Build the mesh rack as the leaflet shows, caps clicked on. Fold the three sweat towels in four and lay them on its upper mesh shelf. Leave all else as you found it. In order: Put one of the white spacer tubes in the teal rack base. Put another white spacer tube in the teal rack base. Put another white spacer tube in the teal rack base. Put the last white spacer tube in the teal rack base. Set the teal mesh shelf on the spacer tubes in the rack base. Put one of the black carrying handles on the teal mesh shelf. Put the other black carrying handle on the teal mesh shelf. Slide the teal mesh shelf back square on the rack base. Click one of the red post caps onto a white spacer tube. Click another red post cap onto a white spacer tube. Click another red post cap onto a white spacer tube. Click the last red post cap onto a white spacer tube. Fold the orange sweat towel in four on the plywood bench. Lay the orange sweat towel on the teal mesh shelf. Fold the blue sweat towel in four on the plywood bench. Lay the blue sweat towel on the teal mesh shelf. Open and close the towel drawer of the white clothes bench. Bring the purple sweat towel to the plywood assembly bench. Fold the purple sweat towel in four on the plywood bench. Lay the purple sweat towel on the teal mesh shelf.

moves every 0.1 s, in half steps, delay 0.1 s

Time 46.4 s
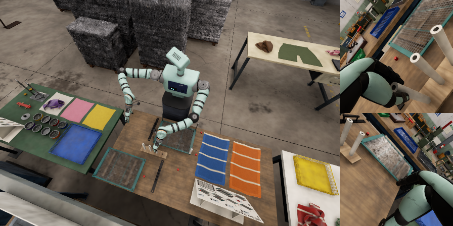C557 R414775413500600500469500405081t513490603i518589604m503590605e395722504 L476797348500600500546500589014t513475605i518448606m503448606e555747400

Lt500495498i499504498m500501499
L504496502t501487496i499509497m500503498
Lt502480493i499513495m500505497
Lt502479492i499513495m500506497
Li499513495m501507497
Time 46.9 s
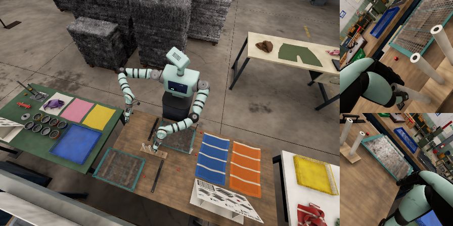C557 R414775413500600500469500405081t513490603i518589604m503590605e395722504 L476797348500600500546500589010t512473605i518451605m503449605e555747400

hold
hold
L503484503
L503468503
L504450502
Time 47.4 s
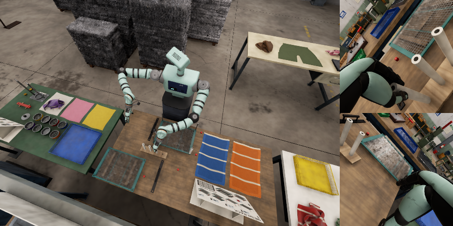C557 R414775413500600500469500405081t513490603i518589604m503590605e395722504 L476795348500600500546500589010t512472604i518451605m504449605e556747400

L504434502
L504424502
L503422503
L504422502
L504420502
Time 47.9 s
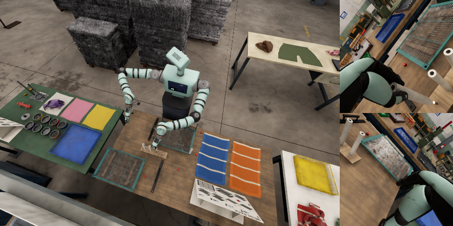C557 R414775413500600500469500405081t513490603i518589604m503590605e395722504 L476776348500600500546500589010t512472604i518451605m504449605e557739397

L508422506500502500500
L517426512500504500500
L535438519500506500500e536472487
L550454530500510500500e559482484
L561466535500514500500
